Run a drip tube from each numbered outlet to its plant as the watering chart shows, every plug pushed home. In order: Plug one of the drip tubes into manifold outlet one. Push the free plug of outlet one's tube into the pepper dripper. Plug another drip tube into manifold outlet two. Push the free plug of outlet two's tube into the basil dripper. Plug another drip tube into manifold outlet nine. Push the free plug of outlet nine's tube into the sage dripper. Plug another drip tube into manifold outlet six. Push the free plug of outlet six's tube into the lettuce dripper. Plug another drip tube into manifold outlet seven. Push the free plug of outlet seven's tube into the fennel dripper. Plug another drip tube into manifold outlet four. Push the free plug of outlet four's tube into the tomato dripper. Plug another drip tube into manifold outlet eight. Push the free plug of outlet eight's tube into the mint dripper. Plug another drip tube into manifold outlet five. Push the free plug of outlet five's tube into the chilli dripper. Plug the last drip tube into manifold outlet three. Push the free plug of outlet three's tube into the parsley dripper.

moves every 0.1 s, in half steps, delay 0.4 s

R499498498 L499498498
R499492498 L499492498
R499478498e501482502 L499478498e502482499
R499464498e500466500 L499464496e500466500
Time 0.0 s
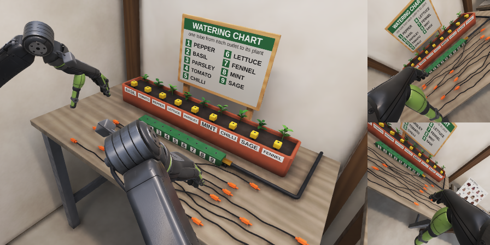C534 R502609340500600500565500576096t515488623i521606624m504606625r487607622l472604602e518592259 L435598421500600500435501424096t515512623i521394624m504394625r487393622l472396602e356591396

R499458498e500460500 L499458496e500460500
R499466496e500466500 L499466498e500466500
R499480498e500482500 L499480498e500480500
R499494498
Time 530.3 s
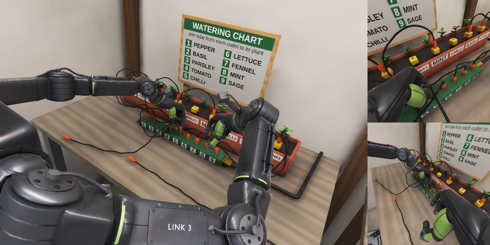C534 R528620403448585493500508600026t516518607i516575607m506544574r490541566l479539559e532602315 L508648461527591468428497431000t515464624i516442625m506455563r490458556l478459551e408594429

R494498502 L493496498
hold
R496496500
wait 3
L496500500494500496500
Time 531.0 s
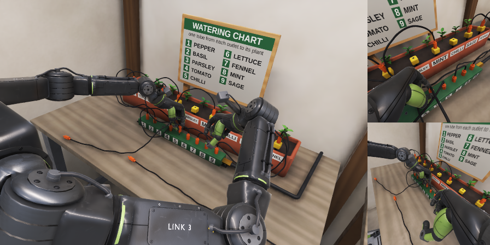C534 R527621403448585493500508600026t516518607i516575607m506544574r490541566l479539559e532602315 L507648461527591468428497431000t515464624i516442625m506455563r490458556l478459551e407594430

L494504500487500494500
L494508500486500492500
L496510500489500494500
L496512500
L497510497497500499500
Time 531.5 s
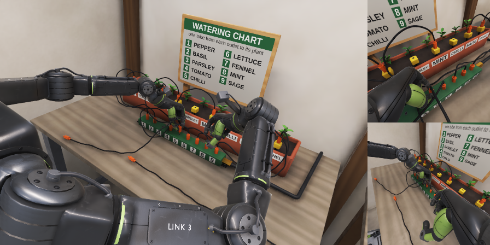C534 R527620403448585493500508600026t516518607i516575607m506544574r490541566l479539559e532602315 L507649461529589465428496431000t515464624i516442625m506455563r490458556l478459551e407596429

L497508497
L497508497
hold
hold
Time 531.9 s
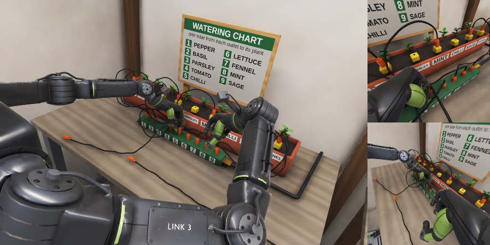C534 R527620403448585493500508600026t516518607i516575607m506544574r490541566l479539559e532602315 L507651462532586459427494431000t515464624i516442625m506455563r490458556l478459551e408598428

hold
L494510496t502477491i504520492r500499500l500499500
L493516494t502473488i504525489
L493522494t502472487i502526487
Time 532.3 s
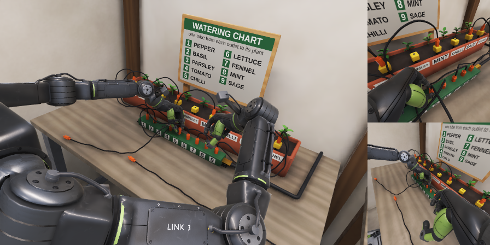C534 R527620403448585493500508600026t516518607i516575607m506544574r490541566l479539559e532602315 L507651462532586459427494431000t516464624i516442625m506455563r490458556l478459551e409598427

L493524494
L492528495
L490528497
L490518497
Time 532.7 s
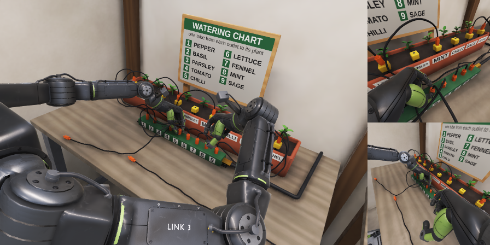C534 R527620403448585493500508600026t516518607i516575607m506544574r490541566l479539559e532602315 L507652461532585459427494431000t513462623i522443625m506455563r490457556l478458551e409599427

R496498501 L490510497
L493504498
L496498500
L496496500
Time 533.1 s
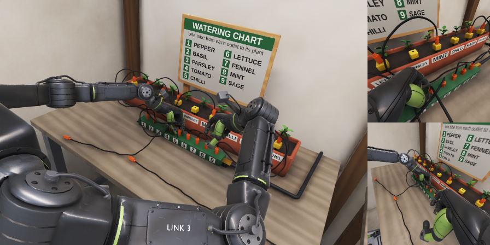C534 R527620403448585493500508600026t516518607i516575607m506544574r490541566l479539559e532602315 L507653461533585459427495431000t511462623i518442625m506455563r490457556l478458551e409600427

hold
hold
L493496498t508475490i503524489
L493494498t507477491i502522490
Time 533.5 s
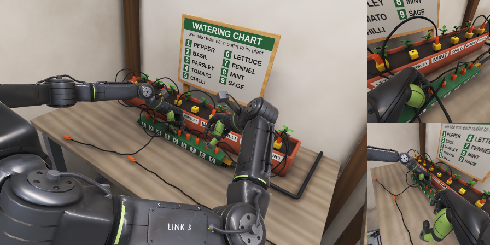C534 R527620403448585493500508600026t516518607i516575607m506544574r490541566l479539559e532602315 L507653461532585459427494432000t510462623i517442625m506455563r490457556l478458551e409599427

L494494500t507478492i502521491
Lt507479492
Li496519492
Lt507482493i491514494
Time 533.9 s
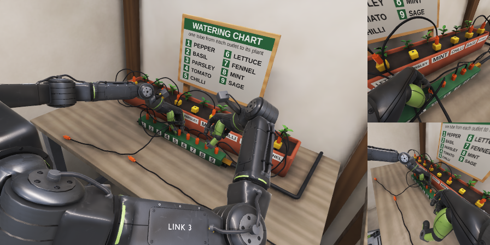C534 R528620403448585493500508600026t516518607i516575607m506544574r490541566l479539559e532602315 L507653461532585459427494432000t510462623i518442625m506455563r490457556l478458551e408599427

L499492498
Lt511483494i500519492
hold
hold
